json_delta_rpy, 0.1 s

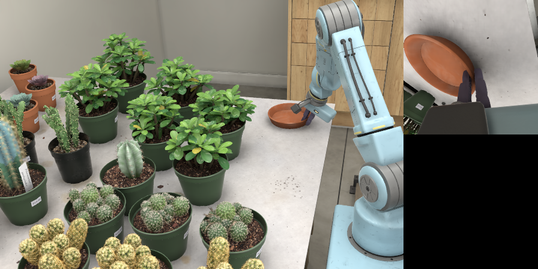R 314 -464 22, 34 -14 -93, -86 35 -37, 7. Camera 147 969 848, 31 -80 -52, -95 -31 -8

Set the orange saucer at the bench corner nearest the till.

{"arm": {"grip": 0.30}}
